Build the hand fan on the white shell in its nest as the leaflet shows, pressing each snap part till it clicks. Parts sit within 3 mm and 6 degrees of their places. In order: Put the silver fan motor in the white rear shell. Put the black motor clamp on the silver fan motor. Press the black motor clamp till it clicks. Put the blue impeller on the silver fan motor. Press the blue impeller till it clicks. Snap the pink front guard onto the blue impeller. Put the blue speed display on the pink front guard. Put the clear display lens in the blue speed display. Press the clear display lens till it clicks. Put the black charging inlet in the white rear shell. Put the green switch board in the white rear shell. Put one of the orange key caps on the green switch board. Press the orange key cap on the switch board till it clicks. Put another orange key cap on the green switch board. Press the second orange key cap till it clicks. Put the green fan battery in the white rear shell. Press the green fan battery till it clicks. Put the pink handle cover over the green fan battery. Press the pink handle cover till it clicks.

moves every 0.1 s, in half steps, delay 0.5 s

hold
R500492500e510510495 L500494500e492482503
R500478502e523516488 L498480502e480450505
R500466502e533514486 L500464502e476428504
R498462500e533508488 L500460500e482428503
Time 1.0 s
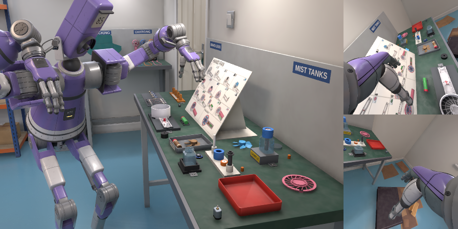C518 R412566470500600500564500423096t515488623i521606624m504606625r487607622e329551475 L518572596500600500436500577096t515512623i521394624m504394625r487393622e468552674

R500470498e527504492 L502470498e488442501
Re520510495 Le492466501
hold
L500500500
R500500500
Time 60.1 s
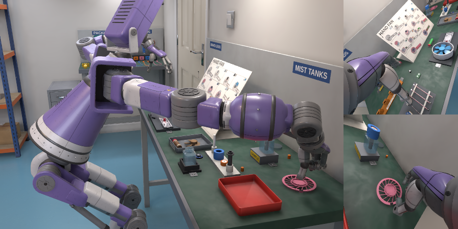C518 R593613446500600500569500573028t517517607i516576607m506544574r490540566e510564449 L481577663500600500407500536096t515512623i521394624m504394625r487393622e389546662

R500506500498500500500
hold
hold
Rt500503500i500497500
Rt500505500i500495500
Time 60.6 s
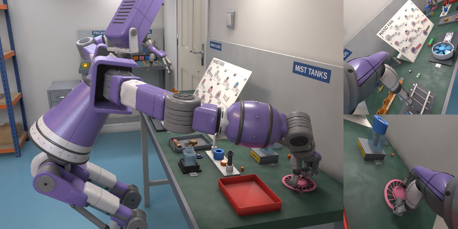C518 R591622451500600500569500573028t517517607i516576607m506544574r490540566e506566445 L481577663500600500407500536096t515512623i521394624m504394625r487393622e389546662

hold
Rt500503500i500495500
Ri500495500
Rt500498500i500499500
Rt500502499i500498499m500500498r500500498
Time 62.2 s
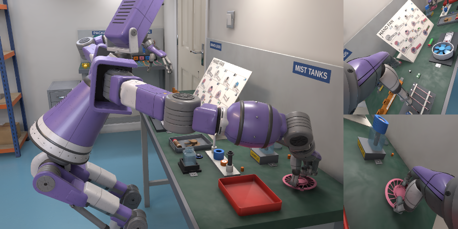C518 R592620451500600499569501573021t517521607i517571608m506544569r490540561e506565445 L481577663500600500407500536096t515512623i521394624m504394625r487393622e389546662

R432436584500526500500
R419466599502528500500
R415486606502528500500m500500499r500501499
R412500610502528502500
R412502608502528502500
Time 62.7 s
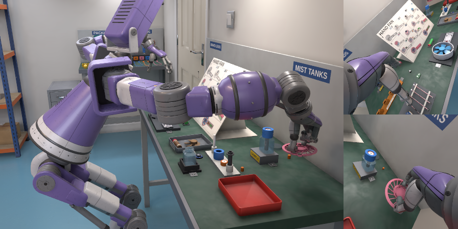C518 R589594455500600500578500563021t516521607i517571608m506544565r490541557e499557440 L481576663500600500407500536096t515512623i521394624m504394625r487393622e389546662

R412502608502528502500
R416500611502528502500
R422500617502530502500
R432502618502530502500e574472539 Le502500500
R440502622502528502500e596458561
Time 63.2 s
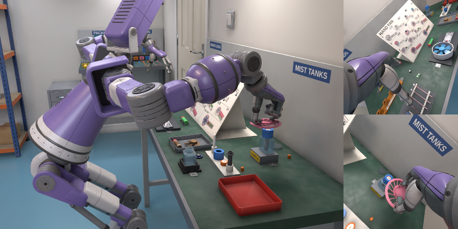C518 R569585479501600499591500542022t516521607i517571608m506545563r490543556e485557432 L481577663500600500407500536096t515512623i521394624m504394625r487393622e389546662

R447500629500528500500
R457500633500528500500
R467500634502528500500e619452644
R469500636502528502500e599444661
R471500634502526502500e569434667
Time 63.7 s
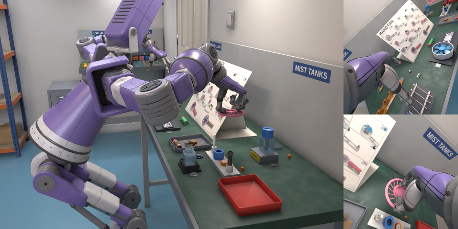C518 R548585507500600499599500517022t516521607i517571608m506545562r490543556e493555436 L481577663500600500407500536096t515512623i521394624m504394625r487393622e389546662

R473500630502524500500e539426667
R476500625500522500500e521440658
R477500607500518500500e509466633
R480500589502514500500e497474610
R486500563502510500500e489474575
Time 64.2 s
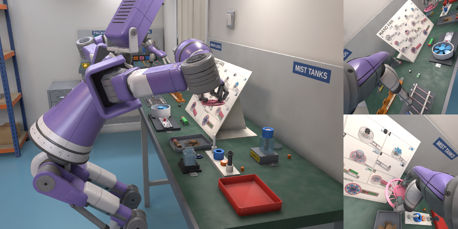C518 R537585540500600500600500492022t516521607i517571608m506545562r490543556e522542467 L481577663500600500407500536096t515512623i521394624m504394625r487393622e389546662

R491500543502506500500e489478547
R496500524
hold
hold
hold
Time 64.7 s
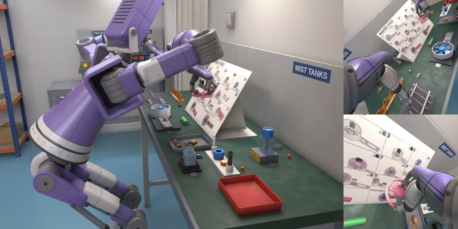C518 R531585569500600499597500474022t516521607i517571608m506545562r490543556e527529504 L481577663500600500407500536096t515512623i521394624m504394625r487393622e389546662

B499502500
B496506500
B492513500
B488520500
B485526500
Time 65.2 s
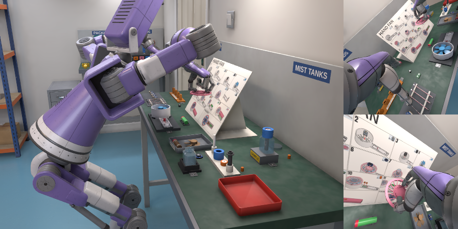C518 R530585575500600500596500471022t516521607i517571608m506545562r490543556e525526511 L481577663500600500407500536096t515512623i521394624m504394625r487393622e389545662

B483530500
B480534500
B479536500
B478536501
B479535501
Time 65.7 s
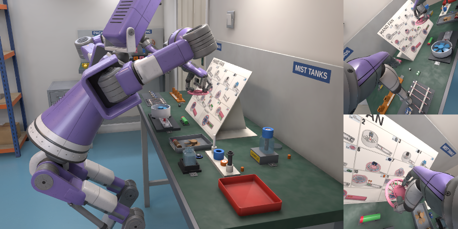C518 R526585579500600500596500472022t516521607i517571608m506545562r490543556e521526515 L478576667500600500407500536096t515512623i521394624m504394625r487393622e386545666

R500500498500502500500 B480534500
B483530500
B485525500
B488520500
R502500498 B492514500
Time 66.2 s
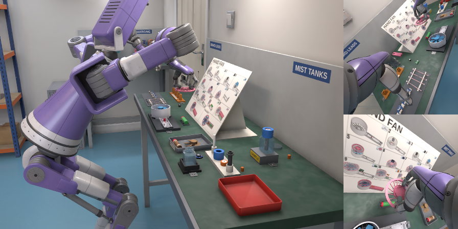C518 R512585594500600500596500472022t516521607i517571608m506545562r490543556e508526529 L463577681500600500407500536096t515512623i521394624m504394625r487393622e372545680

hold
hold
hold
hold
hold
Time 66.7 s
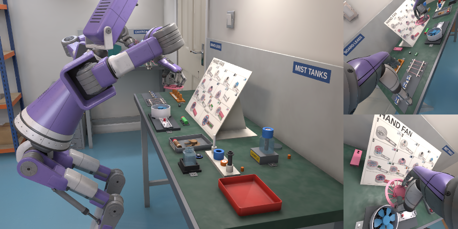C518 R500585606500600500596500471022t516521607i517571608m506545562r490543556e496526542 L452577694500600500407500536096t515512623i521394624m504394625r487393622e360545692

hold
hold
R486514495
R470530492
R453552489
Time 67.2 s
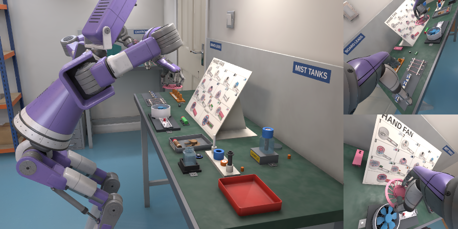C518 R499585607500600500596500471022t516521607i517571608m506545562r490543556e495526543 L451576695500600500407500536096t515512623i521394624m504394625r487393622e359545693

R445566486
R449568487
R460560491
R476550494e505520520
R488538497
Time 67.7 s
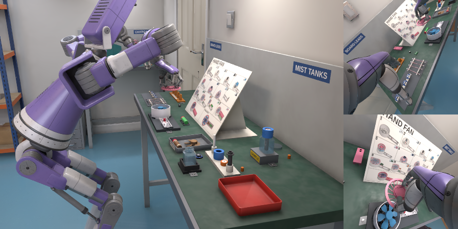C518 R497588606500600500596500471022t516521607i517571608m506545562r490543556e495527544 L451577695500600500407500536096t515512623i521394624m504394625r487393622e359545693

R496520500
hold
hold
R502508500504502500500
R504516500508504499500
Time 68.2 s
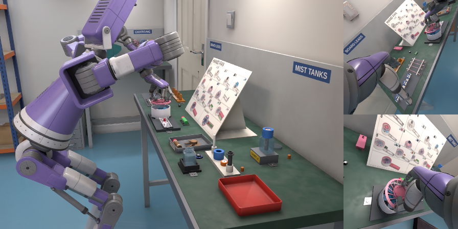C518 R485604604500600500596500471022t516521607i517571608m506545562r490543556e497534550 L451577695500600500407500536096t515512623i521394624m504394625r487393622e359545693

R504518500
R502512500
hold
hold
R500510500
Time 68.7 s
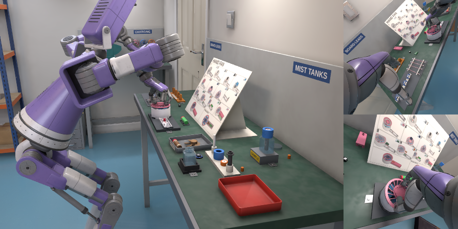C518 R485607604500600502595500470022t516521607i517571608m506545562r490543556e498535551 L450577695500600500407500536096t515512623i521394624m504394625r487393622e359545693

R500514500
R502518500
R502520500
R502522500
R502522498
hold
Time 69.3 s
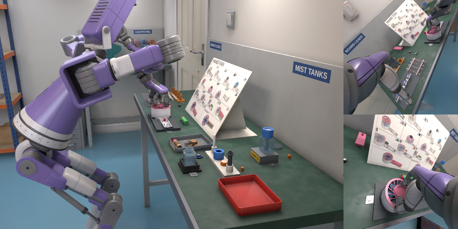C518 R485609604501600504595500469022t516521606i517571607m506545562r490543556e498537550 L450577695500600500407500536096t515512623i521394624m504394625r487393622e359545693

R502520498
hold
hold
R502524500
R502528500
R502530498
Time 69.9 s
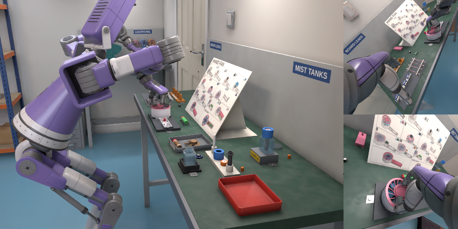C518 R485609604501600504595500469022t516521605i517572606m506545562r490543556e498538550 L450576695500600500407500536096t515512623i521394624m504394625r487393622e359545693

R502532498
R504534498
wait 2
R504524498t500503500i500495500
R504516498t500501500i500499500
R502508498t500499500i500501500
R502502498t500498500i500502500
R504500500t499497500
R502498500
R500484500
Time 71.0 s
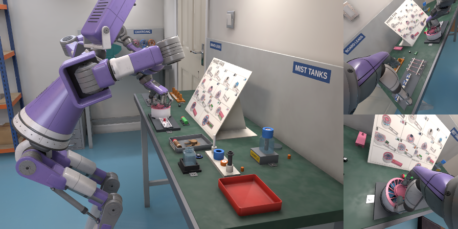C518 R485610604501600505595500469022t516522605i517572605m506545562r490543556e498538550 L450577695500600500407500536096t515512623i521394624m504394625r487393622e359545693

R500468500e492474493
R502462500t500498500i499501501m500499505r500498505
R500468500t500498501i499502502m500499506r500497506
R500482500m500501507r500498508
Rm500500506
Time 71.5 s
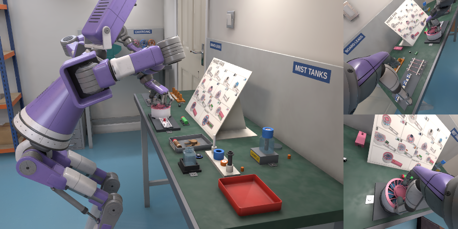C518 R485609604501600504595501469025t516520605i517574605m506545562r490543556e498538550 L451577695500600500407500536096t515512623i521394624m504394625r487393622e359545693

R500500500m500499505r500500504
hold
R502500498t501503500i500497500m500500502
R515500487500498500500t502508500i501492500
R532500470498496500500t502511500i502488500
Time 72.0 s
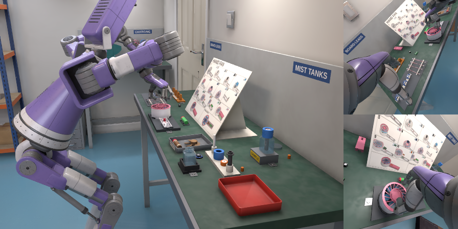C518 R486602604501600504595500469027t516518606i516576607m507544569r490540563e497533548 L451576695500600500407500536096t515512623i521394624m504394625r487393622e359546693

R558500448498492498500t501509500i501495500
R575500433498488498500i500495500
R588502420496486500500t499495500i500498500e495508373
R592500416496486500500t499495500e483508371
R594500414496484498500t500501500e472512374
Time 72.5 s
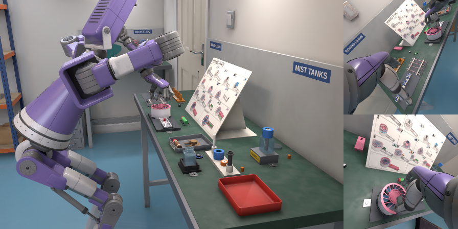C518 R487602602501600504595500470019t517523606i517570607m506544574r490540566e497533547 L450577695500600500407500536096t515512623i521394624m504394625r487393622e359546693

R594500414494482498500e466516383
R590500412494482498500t501504499e459520391
R585500405494482496500t500501499i500497499e453526397
R569502394496482496500t500501500i500499500e443536396
R552504387496482496500t500502500i500499500e433552393
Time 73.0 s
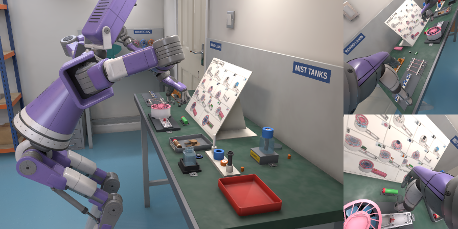C518 R508602584501600501598499481014t517525607i518564607m507544574r490540566e497535520 L451576695500600500407500536096t515512623i521394624m504394625r487393622e359545693

R526504377494480496500t500501501i500501501
R505506374494480498500
R485506373496482498500
R470508376496482496500
R464508375494482496500
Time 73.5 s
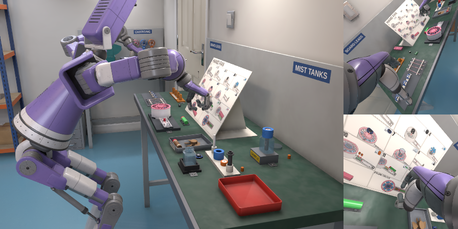C518 R529602559504600497600496497009t517530606i518563607m507544574r490540566e486541492 L451577695500600500407500536096t515512623i521394624m504394625r487393622e359546693

R464508377494484498500
R466512383496486498500
R467516392496486498500
R472522410496488498500
R481528433498492500500
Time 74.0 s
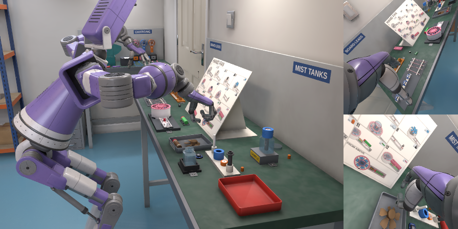C518 R528604528507600494599493514008t517531607i518563608m507544574r490540566e460555466 L451577695500600500407500536096t515512623i521394624m504394625r487393622e359545693

R489532461498496500500
R495534482e484510501
R498522496500498500500
hold
hold
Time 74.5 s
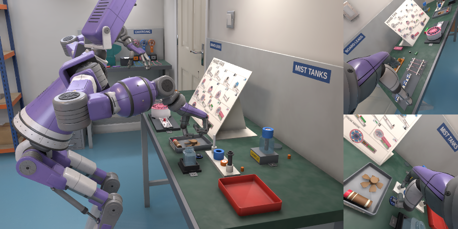C518 R520608501511599493596492526008t517531607i518563608m507544574r490540566e430568458 L450576695500600500407500536096t515512623i521394624m504394625r487393622e359545693

hold
R506512502
R512526507
R516536507498500502500
R514538505
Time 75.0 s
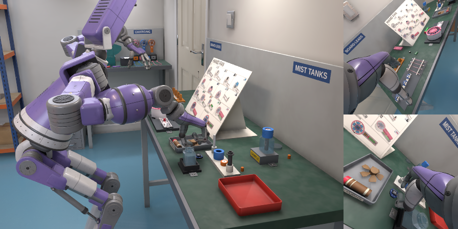C518 R519613497511599493596492528008t517531607i518563608m507544574r490540566e425570458 L451577695500600500407500536096t515512623i521394624m504394625r487393622e359546693

R508536505
R502526502
R500514500
hold
hold
Rt500503500i500497500
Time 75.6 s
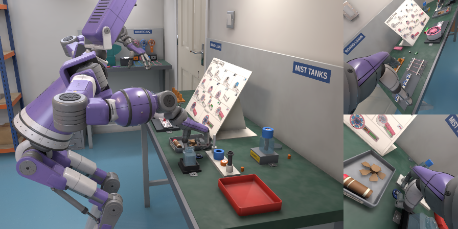C518 R522619498510599491596493528008t517531607i518563608m507544574r490540566e429568458 L451577695500600500407500536096t515512623i521394624m504394625r487393622e359546693

Rt500505500i500495500
Ri500495500
Ri501495500
Rt500498499i500499499
Rt501500498i501497498m500500499r500500499
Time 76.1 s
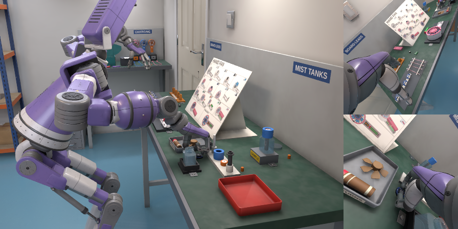C518 R522623498510599492596493528008t517531607i518563608m507544574r490540566e429568458 L451577695500600500407500536096t515512623i521394624m504394625r487393622e359546693

Rt501502497i501496497m500500497r500500497
R500498500
R500492500t500505498i500495498m500500497r500500497
R502474504m500500497r500500497
R503458512t500504498i501495498m500500497
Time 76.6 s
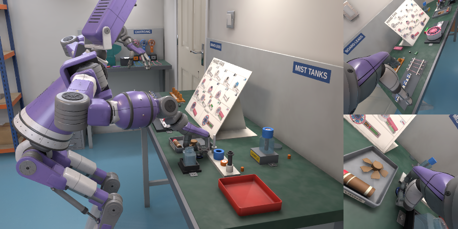C518 R522623498510599492596493528003t517534607i518559609m507544574r490540566e429568458 L451577695500600500407500536096t515512623i521394624m504394625r487393622e359546693

R511448541m500500497r500500497
R521448574500502500500
R529454602m500500497r500501497
R532460618500502500500
R534466625m500500497
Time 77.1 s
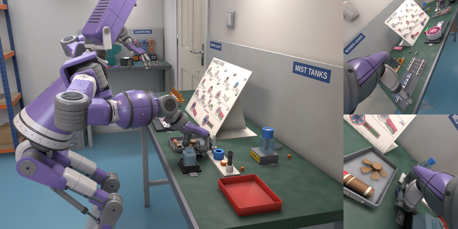C518 R522621499510599491596493528003t518534606i518558608m507544570r490540562e429568458 L451577695500600500407500536096t515512623i521394624m504394625r487393622e359546693

R533468629m500501498r500501499e625444553 Le500498500
R530472626500502498500e618440564
R522470626e609442576
R503476631502502500500m500501499r500501499e602454587
R481480627e586456590
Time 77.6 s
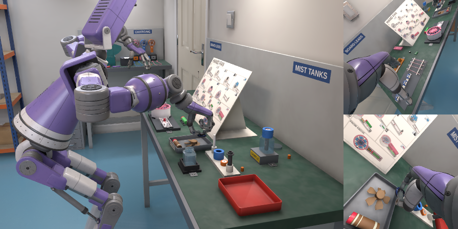C518 R527609518510599491596493526003t518534606i519558608m507544566r490541557e447562461 L451577695500600500407500536096t515512623i521394624m504394625r487393622e359546693

R454484623
R432488612500502498500
R411496602
R406498592e547468599
R400500591e545468611
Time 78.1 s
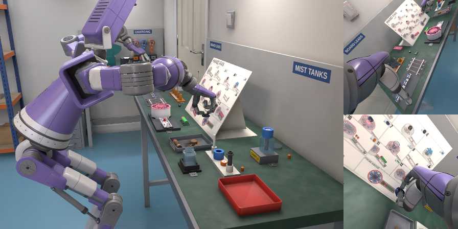C518 R533601551510599491597492525003t518534606i519558608m507545563r490542556e476548478 L451577695500600500407500536096t515512623i521394624m504394625r487393622e359545693

R398500589500502502500e540472627
R400504585e531480632
R408506580e517480633
R421512569502502500500
R438516556
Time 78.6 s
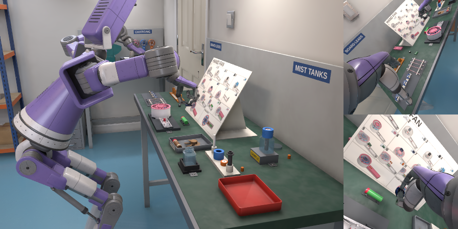C518 R515599579511599491597491524004t518534606i519558608m507546563r490543556e492540502 L451577695500600500407500536096t515512623i521394624m504394625r487393622e359545693

R462526533
R481528517
R494520506
hold
hold
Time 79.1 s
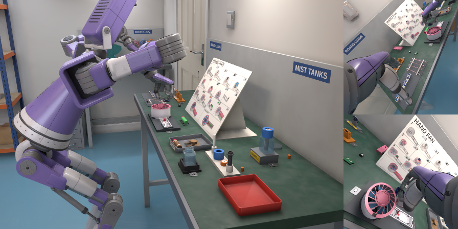C518 R491600599511599492597491522004t518533606i519558608m507546563r490543556e498534535 L451577695500600500407500536096t515512623i521394624m504394625r487393622e359545693

hold
hold
R502508498500496502500
R502516498502494502500
R502518498
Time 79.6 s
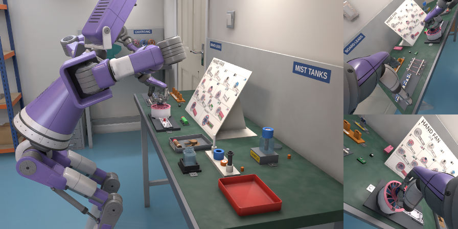C518 R485605604510599492597492522004t518534606i519558608m507546563r490543556e499537545 L451577695500600500407500536096t515512623i521394624m504394625r487393622e359545693

R500512500
hold
hold
hold
hold
R498504500
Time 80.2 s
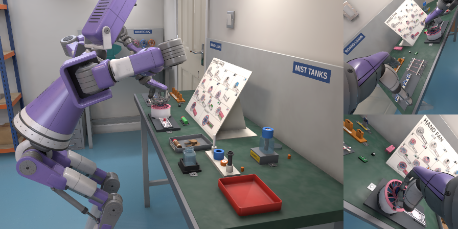C518 R486607604510599493597492525004t518533606i519558608m507546563r490543556e500539543 L450577695500600500407500536096t515512623i521394624m504394625r487393622e359545693

R498506500
R498506498
R500504496
R502504496
R504504498
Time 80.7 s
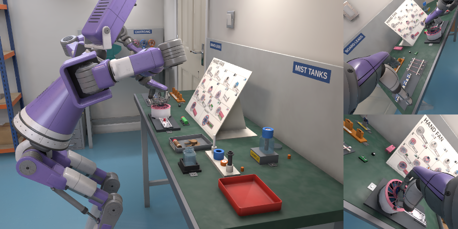C518 R486608604510599493597492524004t518534606i519558608m507546563r490543556e500539543 L450577695500600500407500536096t515512623i521394624m504394625r487393622e359545693

R504504500
R506504502
R504504502
R502504504
R500504502
R500504498
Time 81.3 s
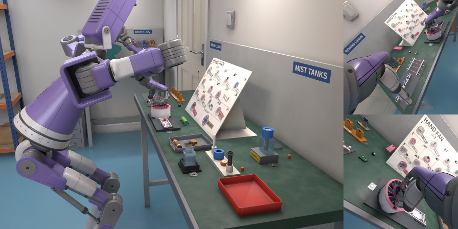C518 R486608604510599493597492525004t518534606i519559608m507546563r490543556e500539543 L450577695500600500407500536096t515512623i521394624m504394625r487393622e359545693

hold
hold
hold
R502502500t500502500i500497499
R502500500t499500500i500499500
Rt500499500i500501500
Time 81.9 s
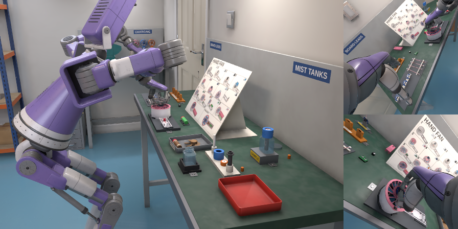C518 R486608604510599493597492524004t518534606i519558608m507546563r490543556e500540543 L450577695500600500407500536096t515512623i521394624m504394625r487393622e359545693

Rt500498500i500502500
R500500498t500497500i500503500
R500496498t500496501i500504500
R502480496t499490500i499509500m500499504r500499504e495482492
R509462491502506500500t499487501i498514500m500498507r500498506e496474476
R531456464508518503500t498488502i498514500m500498507r500498508e494476437
R555462434514534505500t498494500m500500506e495490399
R574472409520546505500m500500505r500500504e489506373
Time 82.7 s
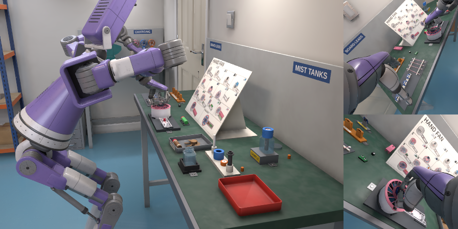C518 R486608604510599493597492524007t518531606i518561608m507546563r490543556e500540543 L451577695500600500407500536096t515512623i521394624m504394625r487393622e359545693

R581480399524554504500t500499499r500500502e479514366
R581484397524558502500
R581486397524560500500
R581486397524562496500
R581488397522560494500e458524413
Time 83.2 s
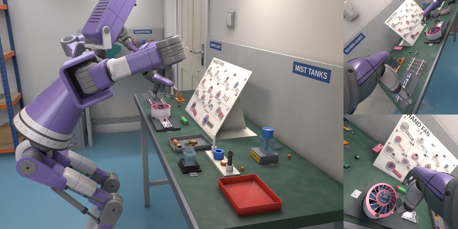C518 R494599595507600499599494508029t515516607i516578608m507544572r490540564e499535531 L451577695500600500407500536096t515512623i521394624m504394625r487393622e359545693

R581486399521558489500e457518425
R581486397519552489500e455520431
R585486394515542491500e454522439
R587486394509526493500e454520445
R587484396502512496500e457518453
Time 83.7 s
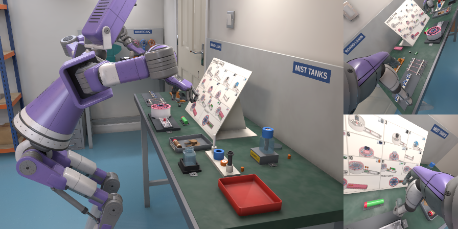C518 R515595569511598517590498456030t516516607i516578608m507543574r490540566e491541500 L451577695500600500407500536096t515512623i521394624m504394625r487393622e359545693

R585484396e461514461
R587486396
R591490400
R598500408
R605512423
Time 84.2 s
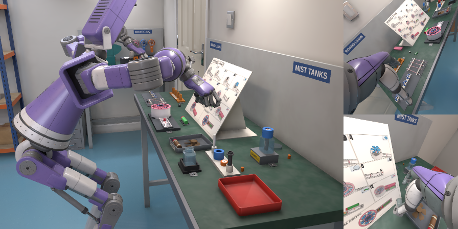C518 R537591543524594524569501427030t516516607i516578608m507543574r490540566e480547482 L451577695500600500407500536096t515512623i521394624m504394625r487393622e359546693

R612534445e538504533
R616552468e557506552
R613564492e566510569
R604570507
R587570512
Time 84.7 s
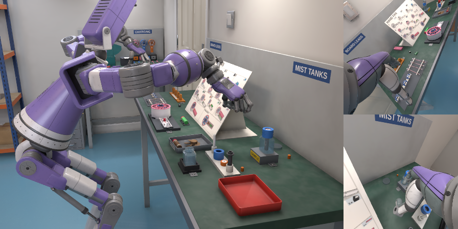C518 R561589517524594524568501426030t516516607i516578608m507543574r490540566e474550476 L450576695500600500407500536096t515512623i521394624m504394625r487393622e359546693

R567564513
R541552511
R519540511
R507522509
hold
